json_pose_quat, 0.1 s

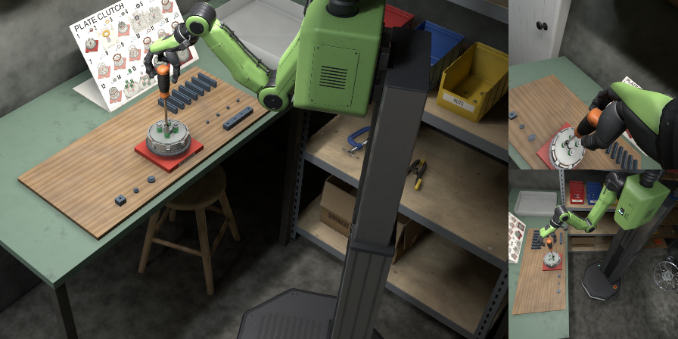R 519 -185 1161, 2 7 -100, 97 -23 0, 51, tips 15 14 124, 24 79 125, 6 80 125, -10 40 66. Base. Camera -8 1325 2317, 12 -72 -69, -98 -20 4
{"arm": {"position": [0.519, -0.185, 1.161], "rotation": [0.022, -0.784, -0.620, -0.028], "gripper": 0.051, "thumb": [0.015, 0.014, 0.124], "index": [0.024, 0.079, 0.125], "middle": [0.006, 0.080, 0.125], "ring": [-0.010, 0.040, 0.066]}, "base": [0.000, 0.000, 0.000]}

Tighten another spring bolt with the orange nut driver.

{"arm": {"position": [0.519, -0.184, 1.161], "rotation": [-0.001, -0.748, -0.664, 0.000], "thumb": [0.014, 0.013, 0.124]}}
